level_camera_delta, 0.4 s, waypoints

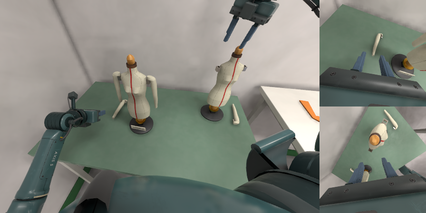R 274 155 493, -11 99 12, 68 16 -71, 52. L -300 453 415, 11 63 77, 99 -4 -11, 40. Base. Head -21 45. Camera 1300, 0 71 71, 100 0 0

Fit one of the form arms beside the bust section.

R456532483524436505500 L525555547500506503500 B500500500
